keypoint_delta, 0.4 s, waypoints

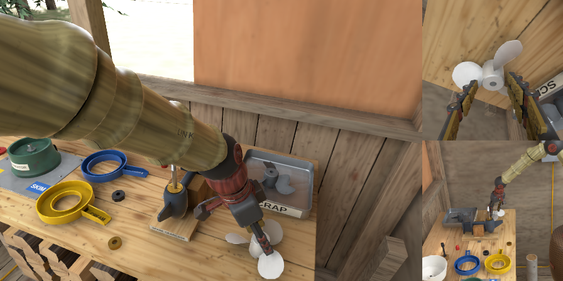R 128 516 382, 40 91 11, -28 1 96, 57. Camera 579, 1 55 83, 100 -3 0

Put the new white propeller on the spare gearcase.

R499505500489500538511499461
